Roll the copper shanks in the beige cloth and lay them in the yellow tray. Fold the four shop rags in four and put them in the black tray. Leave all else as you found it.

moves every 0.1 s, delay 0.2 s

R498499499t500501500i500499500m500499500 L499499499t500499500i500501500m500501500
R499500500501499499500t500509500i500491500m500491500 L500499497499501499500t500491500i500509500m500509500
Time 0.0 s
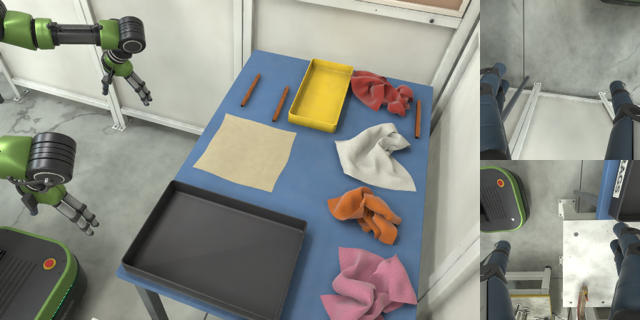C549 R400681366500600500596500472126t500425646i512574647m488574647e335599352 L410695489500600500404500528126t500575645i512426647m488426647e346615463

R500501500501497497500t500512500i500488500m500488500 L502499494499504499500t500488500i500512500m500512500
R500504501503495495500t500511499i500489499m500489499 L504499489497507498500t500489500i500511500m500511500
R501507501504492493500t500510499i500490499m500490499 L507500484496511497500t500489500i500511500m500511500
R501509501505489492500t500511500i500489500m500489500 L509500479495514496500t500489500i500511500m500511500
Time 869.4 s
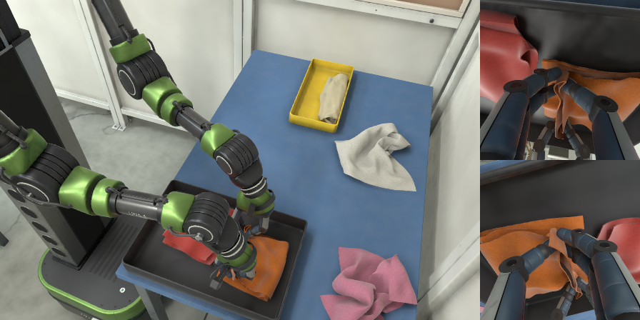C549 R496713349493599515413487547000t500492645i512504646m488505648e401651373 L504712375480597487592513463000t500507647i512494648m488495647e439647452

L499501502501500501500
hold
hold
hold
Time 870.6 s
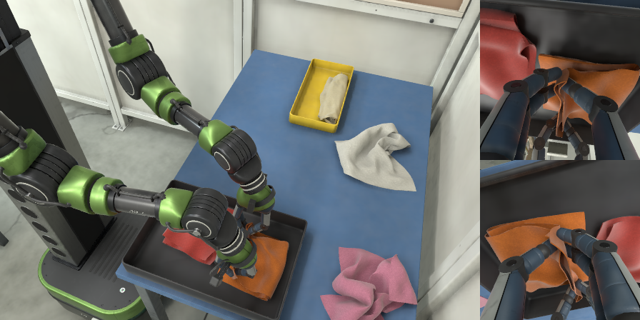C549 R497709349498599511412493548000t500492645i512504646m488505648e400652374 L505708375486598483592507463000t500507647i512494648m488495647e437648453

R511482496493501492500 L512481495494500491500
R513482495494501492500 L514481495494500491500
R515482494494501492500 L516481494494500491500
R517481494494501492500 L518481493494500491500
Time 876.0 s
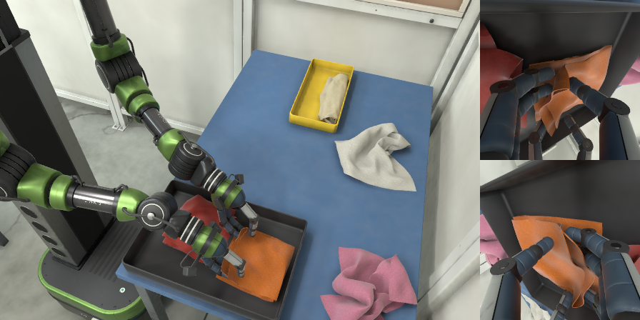C549 R496712349550585482425553540015t500483645i512515647m488515646e372660382 L504712375539583460579447468015t500517645i512485646m488484646e417658471

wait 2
R500500500501500502500 L500499500501500502500
R500500500502500504500 L500499500502500505500
R501499499505500508500 L501499500503500509500
R501499499506500511500 L501500500505500512500
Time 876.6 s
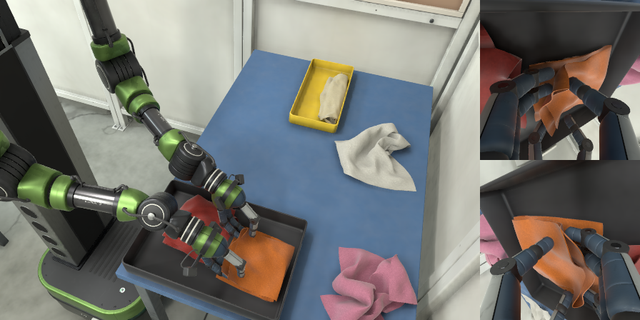C549 R496712349549585482425552540015t500483645i512515647m488515646e372660382 L504712375539583460579447468015t500517645i512485646m488484646e417658471

R502498500508500513500 L501500500506500514500
R502499500508499514500 L501500500507500514500
R501499500508499514500 L501499500507500515500
R501499500508499514500 L501500500507500515500
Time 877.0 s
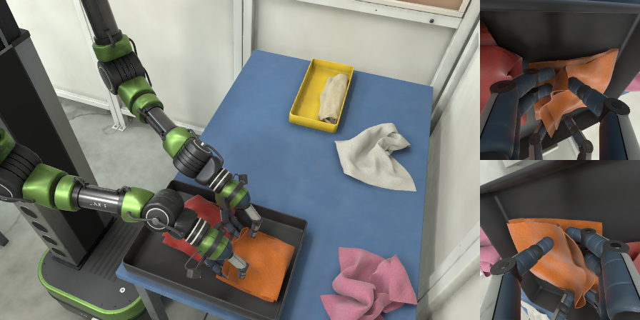C549 R497713348540591487420542543015t500483645i512515647m488515646e376659381 L504713375529589464584458466015t500517645i512485646m488484646e420657468

R501499500508500514500 L501499499506500515500
R501499500509500514500 L501499499506500515500
R501499500508500514500 L501499500506500515500
R501499500508500514500 L501499499507500515500
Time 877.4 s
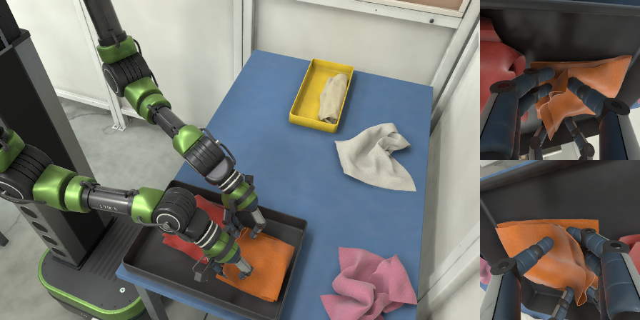C549 R497713348526597496414525546015t500483645i512515647m488515646e384658379 L504713375514595471590476464015t500516645i512485646m488484646e425655463

R501500500508500514500 L501500500507500515500
R501499499508500514500 L501500500507500515500
R501499499509500514500 L501500500507500515500
R501499499508499514500 L501499500506500514500
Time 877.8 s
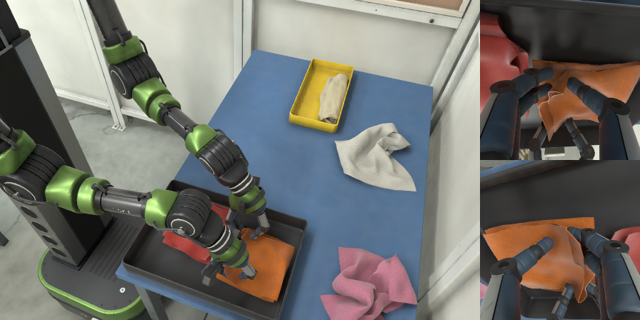C549 R497713348510599505412507547015t500483645i512515647m488515646e392655376 L505713375498598478593494463015t500516645i512485646m488484646e431652457

R501499500507499512500 L501499500505500512500
R501499500505500509500 L501499500504500509500
R500499500503500506500 L500499501503500506500
L499499501
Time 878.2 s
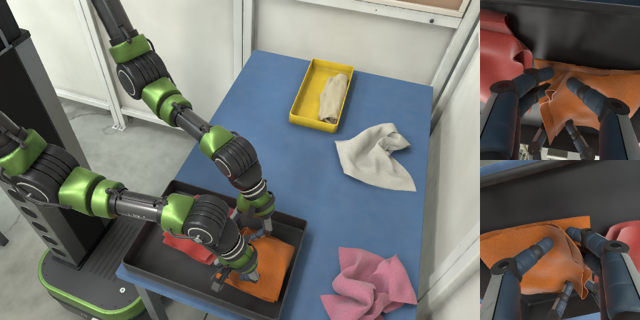C549 R498713348495599514412489546015t500483645i512515647m488515646e402651373 L505714375482597485592511463015t500516645i512485646m488484646e438647451

hold
hold
hold
R499500501502500502500t500492500i500509500m500509500 L499500501501500503500t500509500i500491500m500491500
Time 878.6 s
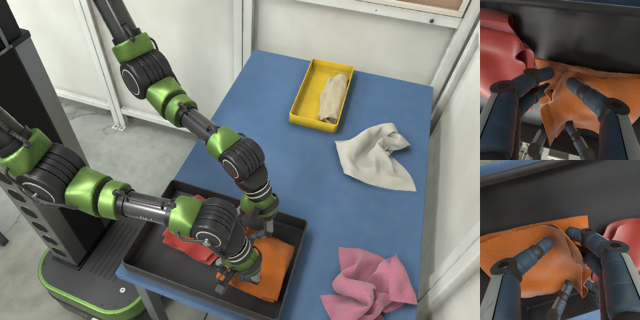C549 R498713348490598517413483546015t500483645i512515647m488515646e405649372 L505714375477597488591517463015t500516645i512485646m488484646e441645449

R498501502503500505500t500483500i500517500m500517500 L498500501503500505500t500518500i500482500m500483500
R497500502t500483500i500518500m500518500 L497499501t500517500i500483500m500483500
R496499502i500512500m500512500 L497498501t500512500
R495499502t500493500 L495499502t500508500i500495500
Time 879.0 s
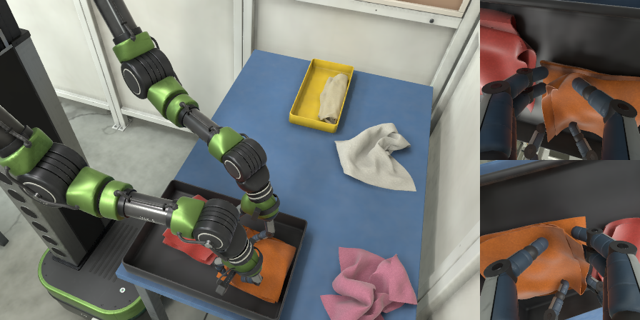C549 R497714348487597519413479545036t500473646i512526647m488526647e406648371 L505714375474596490591521463037t500528645i512474647m488474646e442644448

R495499503t500494500 L495499502500500501500
R495499503 L495499502
R496499502 L496499502
R496499502 L496499502
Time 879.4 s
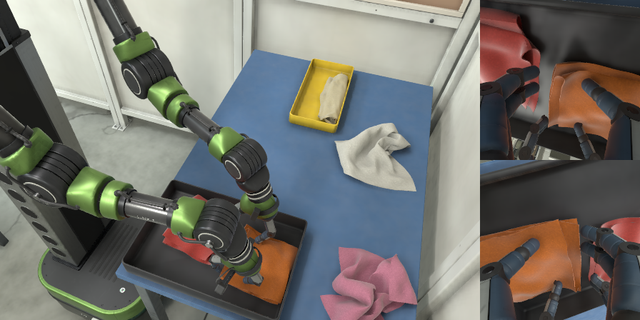C549 R496713349486597520414478545053t500464645i512534647m488534647e406648371 L503713375473596491590522464054t500537645i512466646m488466646e443643448

R496499502 L496498502
R495499503 L495498502t500499500
Rt500501501 L495498502
R496499503 L495498502t500498500
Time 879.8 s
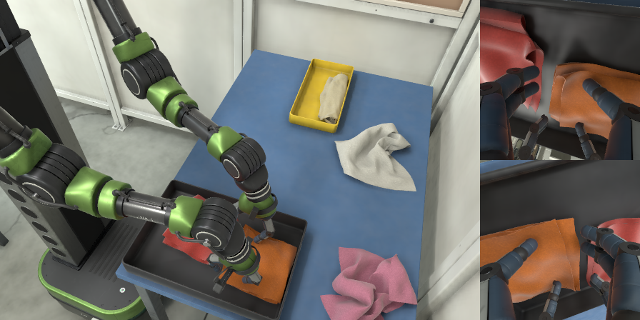C549 R495713349485597520414478545055t500462645i512534647m488534647e405649371 L502713376472596491590523464055t500538645i512466646m488466646e442644449

R496499502t500502500 L496498502t500498500
R496499502 L497499502
hold
Rt500501500 Lt500499500
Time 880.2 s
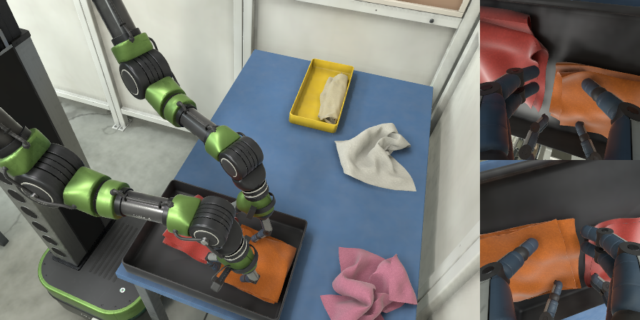C549 R494713350485597520414478545054t500463646i512534647m488534647e404650372 L501713376472596491590523464053t500536645i512466646m488466646e441645449

Rt500501500
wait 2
R500493501 L499493501
R499487501500501500500 L499487501
R499479501 L499479502500500499500
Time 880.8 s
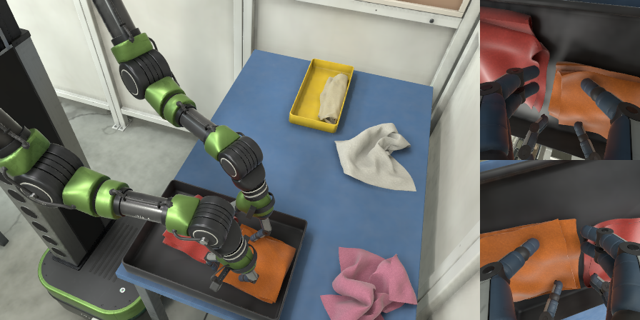C549 R494713350485597520414478545052t500465646i512534647m488534647e403650372 L501713376472596491590523464053t500536645i512466646m488466646e440645450

R497475501499501499500 L499475503499500498500
R496474501498500496500 L498474505498500495500
R494476501496500493500 L496476507497500492500
R492478501495500490500 L495479509497500489500
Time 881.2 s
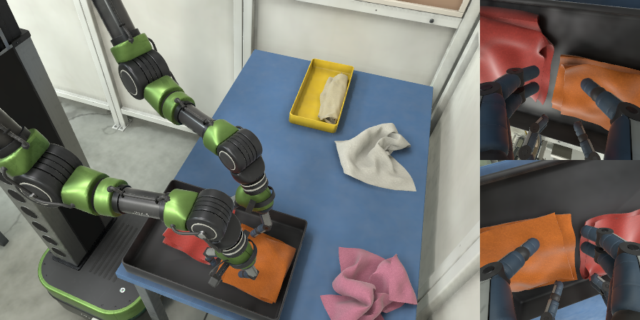C549 R493707350486597519414479546052t500465646i512534647m488534647e403650372 L501707377474596490591521464052t500536645i512466646m488466646e439646451

R491480502494500489500 L495479509496500488500
R491481502494500489500 L495480509496500488500
R491481502494500489500 L495481509496500489500
R491481501494500489500 L495482510496500489500
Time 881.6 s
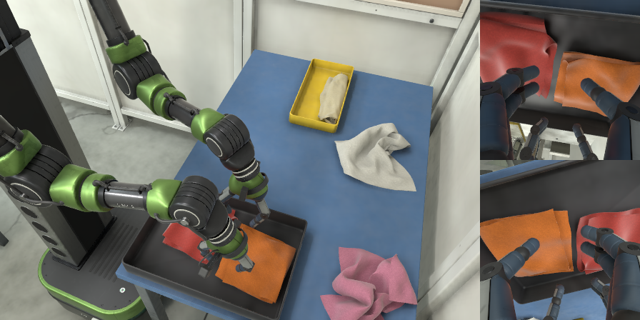C549 R491700350497599514412491547052t500465646i512534647m488534647e396653374 L500700379485598486592509463052t500536645i512466646m488466646e434650456

R491481502494500489500 L496482510496500488500
R491481502494500489500 L496481510496500488500
R491482502495500490500 L495481510496500488500
R493484501495500491500 L496484508496500490500
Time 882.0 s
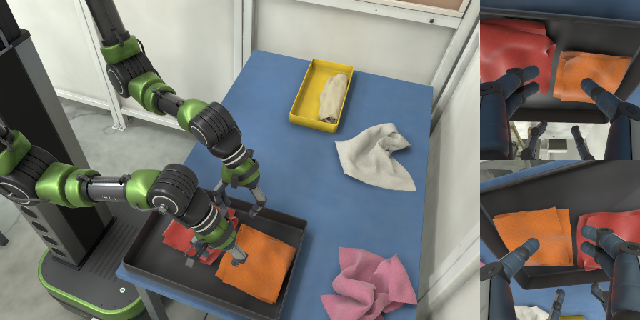C549 R489693351511599506412506547052t500465646i512534647m488534647e386657378 L499693382499598481593493463052t500536645i512466646m488466646e426655463

R494487501496500493500 L497488507497500492500
L498492504
R498496500499500497500
hold
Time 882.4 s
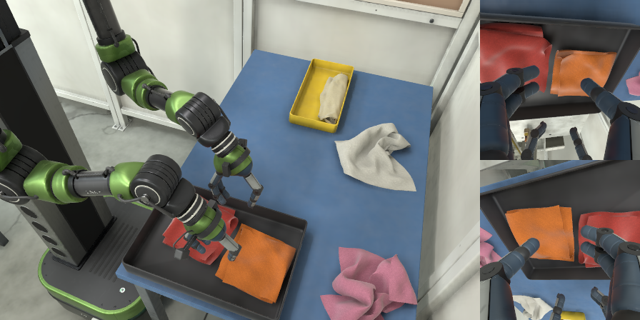C549 R487689351519598502413516547052t500465646i512534647m488534647e381658379 L498689384509597478592484463052t500536645i512466646m488466646e422656466

R499499500
R499499501500500500500
hold
R499499501
hold
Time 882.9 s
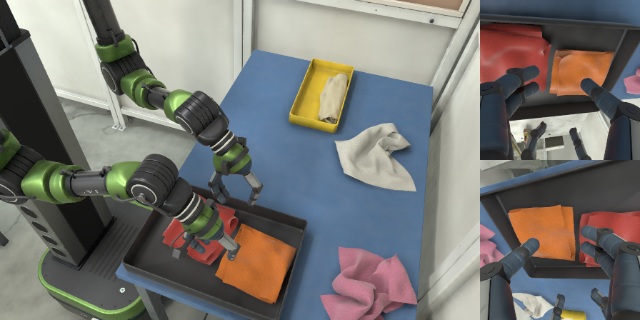C549 R487688351520598501413517547052t500465646i512534647m488534647e379658380 L498688384510597477591482464052t500536645i512466646m488466646e422657467

B499504500
B497516500
B495532500
B493545500
B492550500
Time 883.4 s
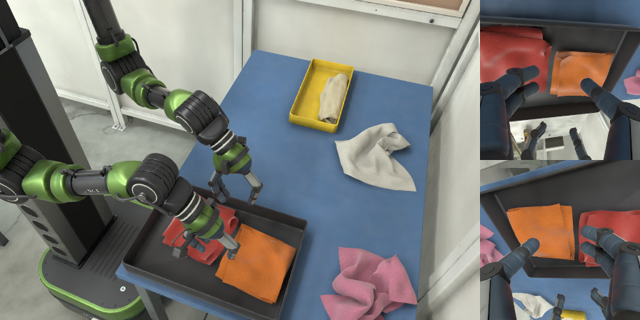C549 R487689352520598502413517547052t500465646i512534647m488534647e380658382 L499688386510597478591483463052t500536645i512466646m488466646e422657470

B492548500
B493537500
B496521500
B502508500
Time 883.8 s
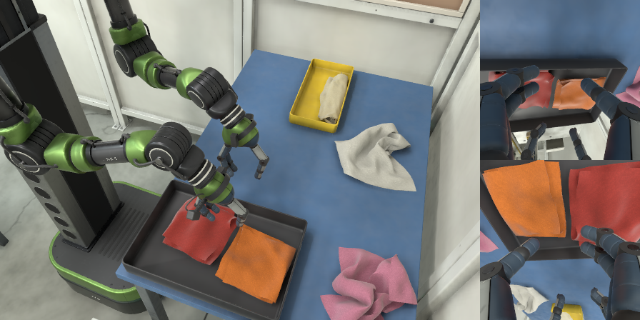C549 R493688374520598501413517546052t500465646i512534647m488534647e385658402 L504688408509597477592482464052t500536645i512466646m488466646e427657490

B513507500
B527514500
B539522500
B545527501
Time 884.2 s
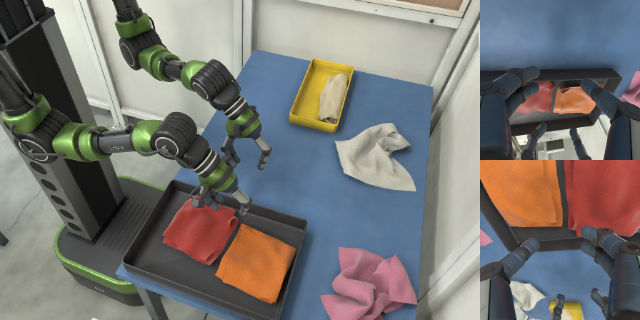C549 R494688378521598501413518547052t500465646i512534647m488534647e388658407 L506688412510597477591482463052t500536645i512466646m488466646e430656495

B546529501
B543527501
B535521500
B523513500
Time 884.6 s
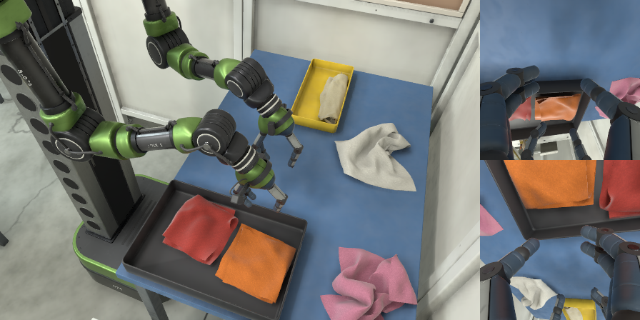C549 R517689382520598501413517546052t500465646i512534647m488534647e409658410 L529689416509597477592483464052t500536645i512466646m488466646e451657498

hold
hold
hold
hold
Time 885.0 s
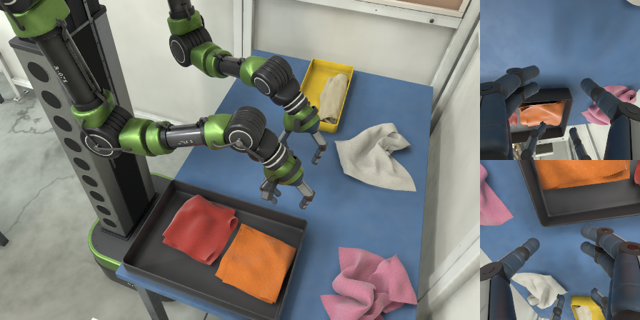C549 R529689383520598501413517547052t500465646i512534647m488534647e420658412 L541689417509597477592483464052t500536645i512466646m488466646e463657500

hold
hold
hold
hold
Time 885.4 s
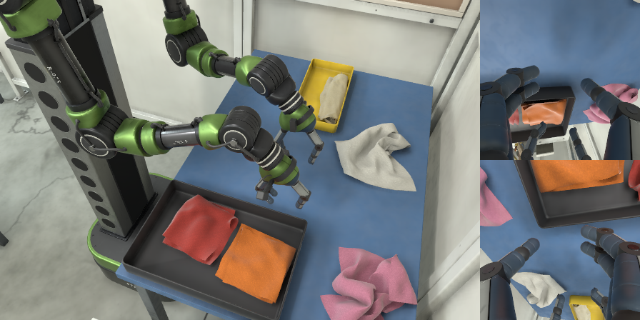C549 R528688383520598501413517546052t500465646i512534647m488534647e420658412 L539688417510597477591482464052t500536645i512466646m488466646e462657500

hold
hold
hold
hold
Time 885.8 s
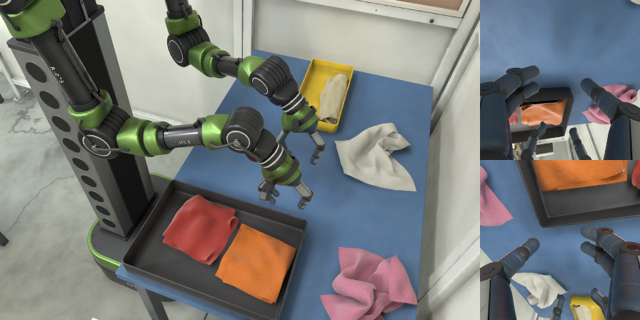C549 R528688383520598501413517546052t500465646i512534647m488534647e421658412 L539688417510597477592482464052t500536645i512466646m488466646e462657500

hold
R504499498500501500500t500505500i500495500m500495500 L499497505498498501500t500495500i500505500m500505500
R509498494499502500500t500506499i500496499m500496499 L498493509495496501500t500492500i500507500m500507500
R517497489499504500500t500503500i500497500m500497500 L498489516491493502500t500494499i500505499m500504499
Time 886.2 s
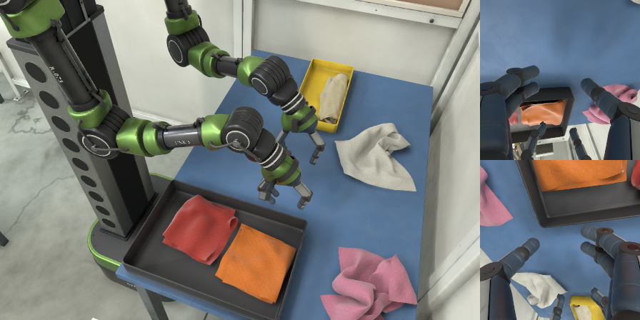C549 R528688383520598501413517546052t500465646i512534647m488534647e421658412 L540688417509597477592483464052t500536645i512466646m488466646e462657500

R523497485499505500500t500505499i500495499m500496499 L499486521487491503500t500498500i500502500m500502500
R528496482499506500500t500512497i500490498m500491498 L499484524485490503500t500496500i500504500m500504500
R529497481498506500500t500502500i500498500m500499500 L499483525485489504500m500504501
R529497481498506500500t500496501i500503501m500502501 L498482525485489504500t500496500i500504500
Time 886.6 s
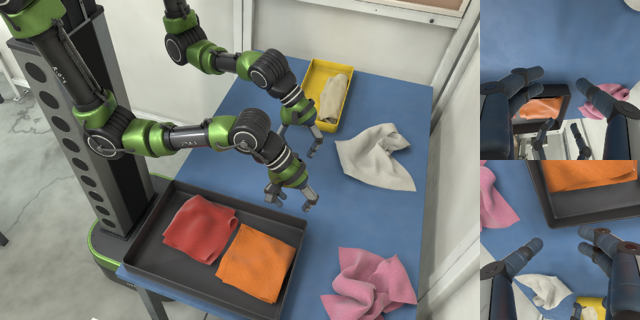C549 R533688380520598500415517549043t500470645i512530646m488530646e426657411 L539685421509595470594482471040t500529645i512472646m488471646e460658504

R528498481498506499500 L498482525485489504500m500502500
R528499481498507499500 L498482524485489504500t500489497i500508498m500508498
R527501481498507499500i500501500 L498483525485489504500t500497500i500502500m500503500
R527503481498507500500 L498483525484489504500t500493498i500506499m500507499
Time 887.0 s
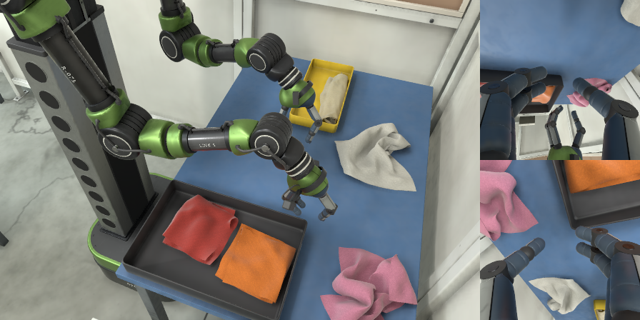C549 R543687373520598497418518555040t500471645i512528646m488528646e436654408 L539680428510589455597482486033t500525645i512476646m488475647e455659511

R527505481499506501500 L498483525484489503500t500505502i500497501m500498501
R526507481499506502500 L498483524484489503500
R525509480500506503500 L498483524485489504500
R525512480500507504500 L498483524485489504500
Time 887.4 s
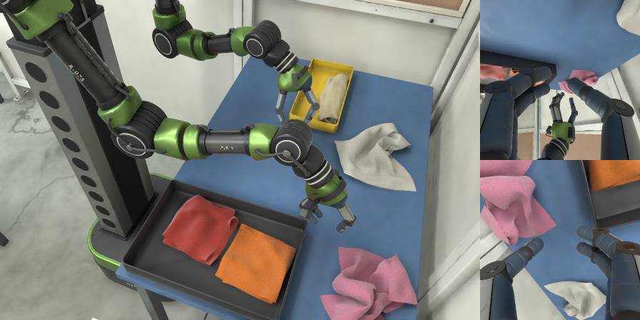C549 R552688367519598494423519561042t500470645i512529647m488529646e445650405 L539674436512580442599486501021t500519644i512480646m488480646e448660517

R524514480500507504500 L498483524485489504500t500501500
R524516481499507504500 L497483524485489504500
R522517482499506504500 L497483524485489503500
R519515484499505503500 L498486520487490503500
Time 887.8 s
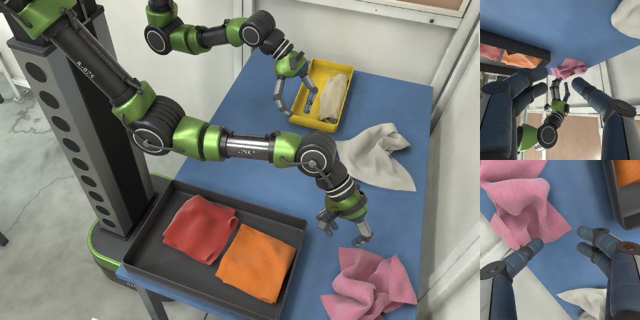C549 R560692360514599493427515566042t500470645i512529647m488529646e456642401 L539669443517570430598492516030t500524646i512477646m488477647e442660521

R514511488500504502500 L498489516490492502500
R508506492 L498493510
L498496505497498501500
hold
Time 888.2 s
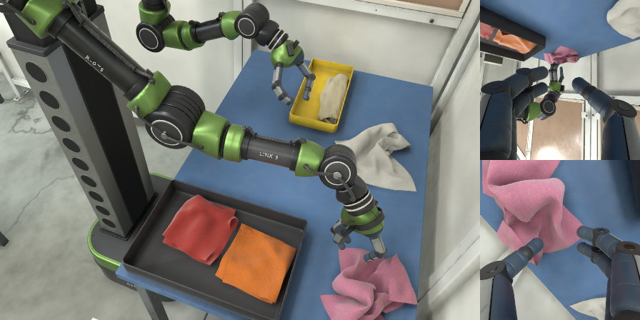C549 R567698355509599492430513571042t500470645i512529647m488529646e467633397 L538664450523559423596499527030t500524646i512477646m488477647e435659524

L499499501499500500500
R499499501
hold
hold
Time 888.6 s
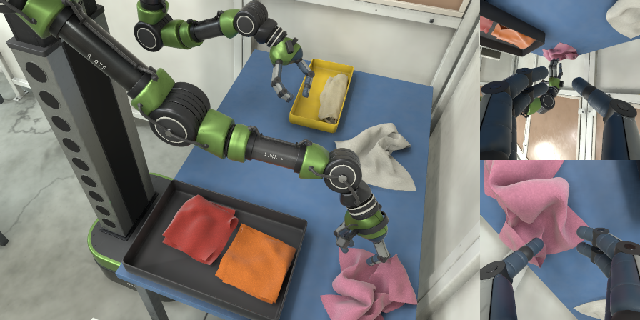C549 R568699354509599492431512571042t500470645i512529647m488529646e469631396 L538663451524558422596500529030t500524646i512477646m488477647e434659524

R499501500 L499502500
R499508500e503506499 L499508500e502509499
R499517500e503515499 L499517500e502518499
R498526501e503522500 L499526500e501525500
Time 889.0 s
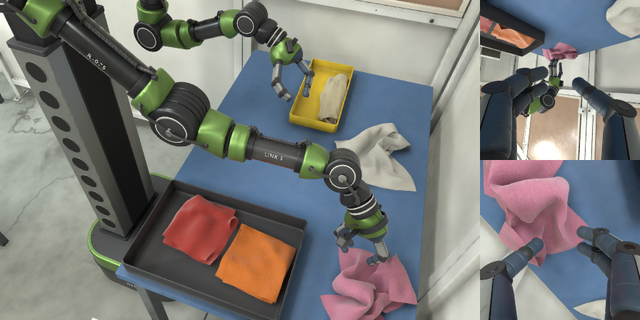C549 R568699354509599492431512571042t500470645i512529647m488529646e469631396 L538663451524557422596500529030t500524646i512477646m488477647e434659524

R499530500e503523499 L499531500e500527500
R499529500e503523499 L499530500e500527500
R499527500e503524500 L499528501e501527500
R498520501e501526500 L499520501e503527499
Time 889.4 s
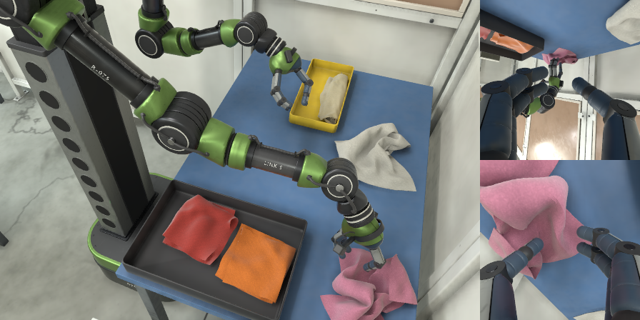C549 R568708354509599492431512571042t500470645i512529647m488529646e469637396 L538672451524557422596500529030t500524646i512477646m488477647e433665524

R498512501e501519500 L499512501e504520498
L499504500
hold
hold
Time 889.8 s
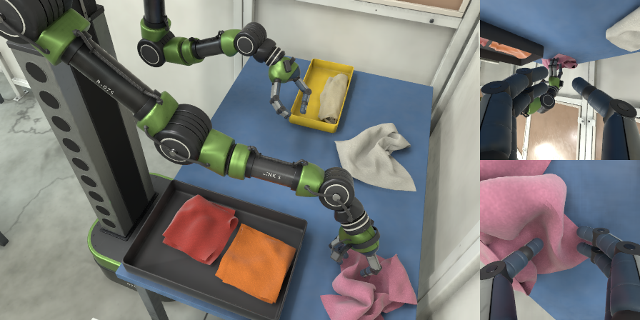C549 R568714354509599492431512571042t500470645i512529647m488529646e469645396 L538678451524557422596500529030t500524646i512477646m488477647e433674524

hold
R499500500500501500500t500504500i500495500m500495500
R499500499
R499500498500502501500t500504500i500495500
R498501498t500504500i500495500m500495500
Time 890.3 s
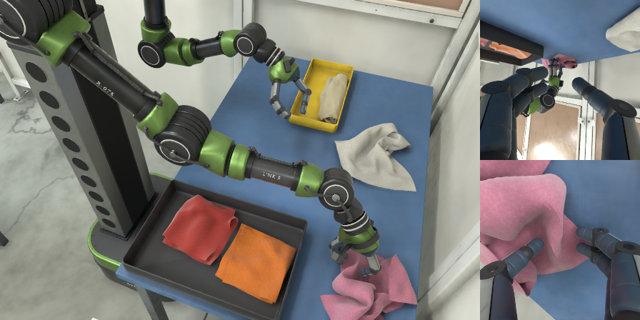C549 R568714354509599492431512572038t500472645i512527647m488527646e469646396 L538678451524557422596500529030t500524646i512477646m488477647e434674524

R498501498501502501500t500504500i500495500m500495500
R497502498501502501500t500504500i500495500
R498501498t500504500i500495500m500495500
R498501498500502500500t500504500i500495500m500496500
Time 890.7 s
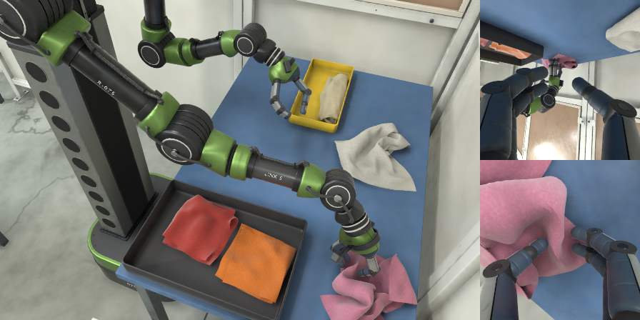C549 R568715353508599492433511573027t500477645i512521647m488521646e470645396 L538678451524557422596500529030t500524646i512477646m488477647e434674524

R499500499500501500500t500504500i500495500m500495500
Rt500504500i500495500m500495500
Rt500504500i500495500m500495500
Rt500504500i500495500m500495500
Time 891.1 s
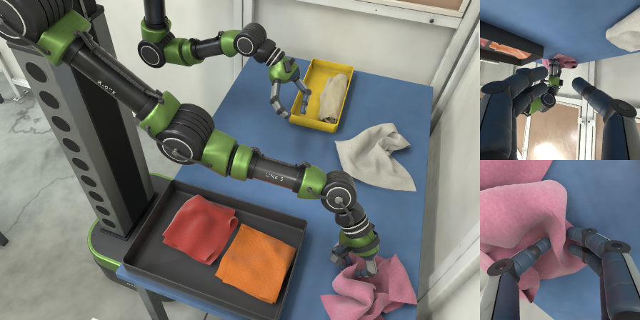C549 R568716352507599492434511574017t500481645i512515647m488516646e471644395 L538678451524557422596500529030t500524646i512477646m488477647e434674524

Rt500504500i500495500m500495500
Rt500504500i500495500m500495500
Rt500504500i500495500m500495500
Rt500504500i500495500m500495500
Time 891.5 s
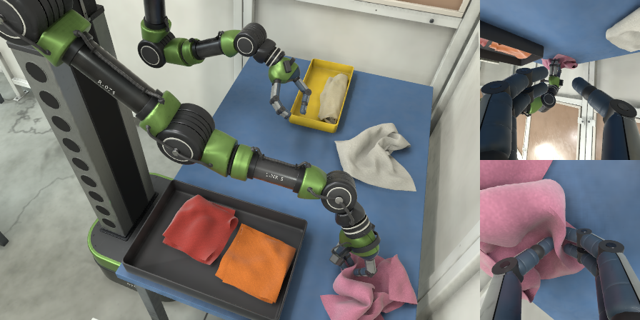C549 R568716352507599493434510574007t500486645i512510647m488510647e471644395 L538678451524557422596500529030t500524646i512477646m488477647e434674524

Rt500505500i500494500m500495500
Rt500505500i500494500m500494500
Rt500501499i500493499m500494499
Rt500507497i500493497m500494497
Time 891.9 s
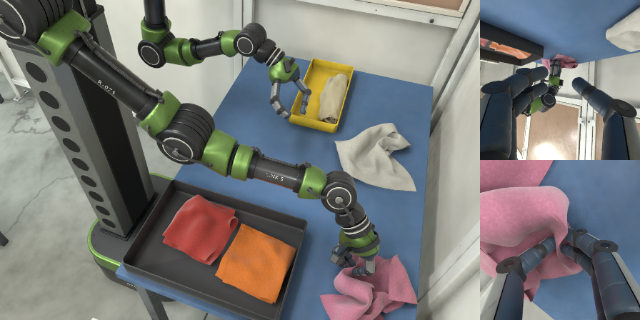C549 R568716352507599493434510574001t500488646i512507648m488507647e471644395 L538678451524557422596500529030t500524646i512477646m488477647e434674524

Rt500517492i500486493m500488494
Rt500525488i500481490m500483491
Rt500526486i500480489m500482490
hold
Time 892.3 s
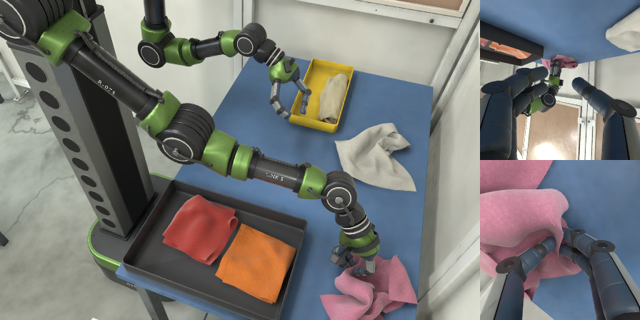C549 R568716352507599493434510574000t500488646i512504648m488504647e471644395 L538678451524557422596500529030t500524646i512477646m488477647e434674524

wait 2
R499497500 L499498500
R499493500e501494499 L499495500e502496499
R499488500e501488499 L499489500e502490499
R498481500e502480499 L499482500e501482500
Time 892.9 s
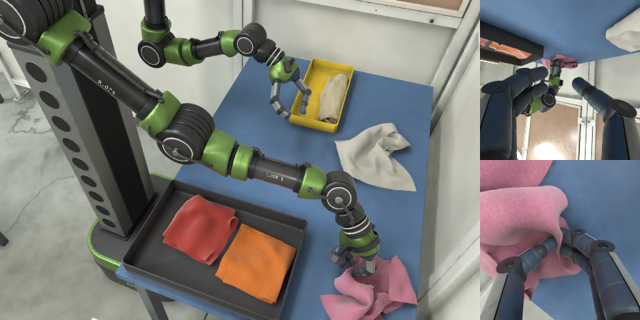C549 R568715352507599493434510574000t500489646i512504648m488504647e471644395 L538678451524557422596500529030t500524646i512477646m488477647e434674524

R498475500e501474499 L499475501e501476499
R498469501e501472500 L499469501e502473499
R499465501e500471500 L499465501e504472498
R499466501e501471500 L499467500e503472499
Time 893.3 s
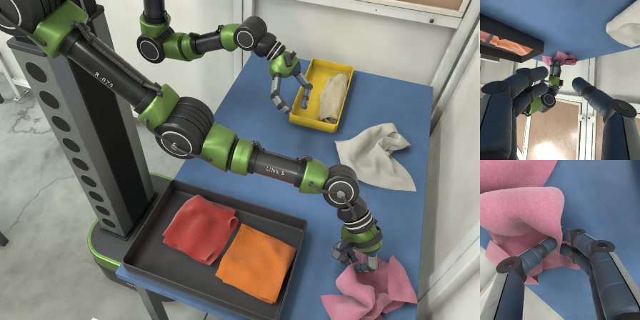C549 R568709352507599493434510574000t500489646i512504648m488504647e471640395 L538672451524557422596500529030t500524646i512477646m488477647e434670524

R499469500e502470499 L499469500e502472499
R498471500e502470499 L499471500e502472499
R498471500e502470499 L499471500e502472499
R499470500e502470499 L499471500e502472499
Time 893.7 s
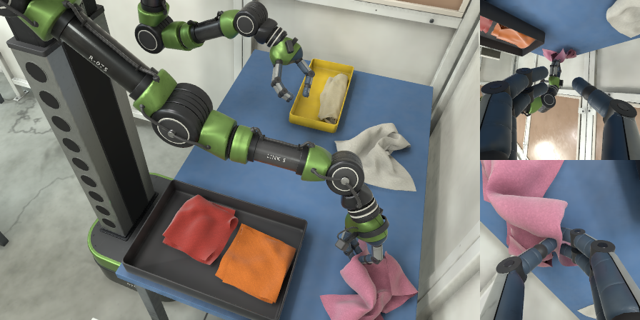C549 R568699352507599492434510574000t500489646i512504648m488504647e470631395 L538662451524557422596500529030t500524646i512477646m488477647e434661524

R499472501e502470499 L499472500e501473499
R499471501e502470499 L499472501e502473499
R499471501e502471499 L499472501e502473499
R498472500e502471499 L499473501e501473499
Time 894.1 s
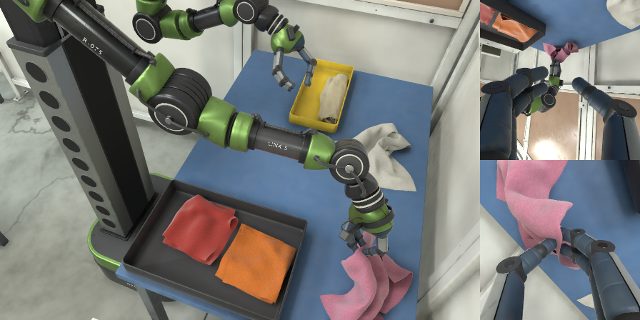C549 R568690352507599493434510574000t500489646i512504648m488504647e470622395 L538652451524557422596500529030t500524646i512477646m488477647e434652524

R498473500e502470499 L499473500e501473500
R498472500e502470499 L499472500e502472499
R499472500e502469499 L499472500e501472500
R499470501e502470499 L499471500e502472499
